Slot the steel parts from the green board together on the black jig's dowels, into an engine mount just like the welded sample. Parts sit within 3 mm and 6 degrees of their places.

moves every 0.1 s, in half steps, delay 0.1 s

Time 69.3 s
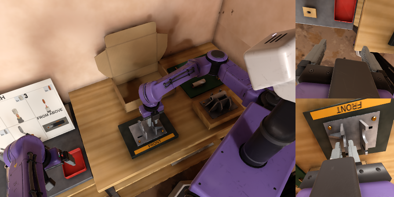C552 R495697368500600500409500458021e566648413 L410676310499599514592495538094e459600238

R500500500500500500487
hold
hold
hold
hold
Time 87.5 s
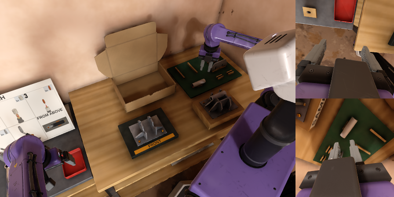C552 R568684441500600499406500535028e643642405 L410676310500599514592495538094e459601238

R573508569502554500500
R573510569500554500500
R573510569500552500500
R573512571500552500500
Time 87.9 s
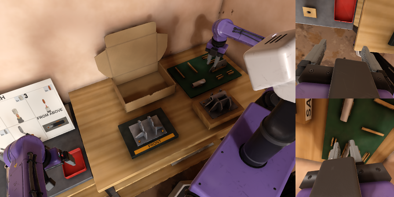C552 R579686452499600500421500561028e646643403 L410676310499599514592495538094e459601238

R571512569500552498500
R569518569500552498500
R565526563500550498500
R547534547502538500500
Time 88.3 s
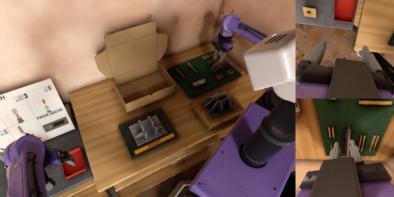C552 R589687462500600499438500578028e647643402 L410676310499599514592495538094e459601238

R528538526
R510528510502510500500
hold
hold
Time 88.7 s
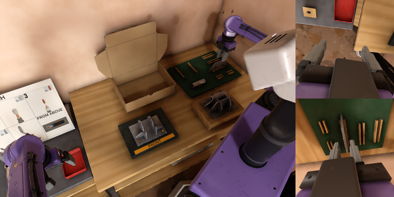C552 R596693469500600500455500589028e647644402 L410676311499599514592495538094e459601238

hold
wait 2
R500514500
R500528500500500500494
R500542500
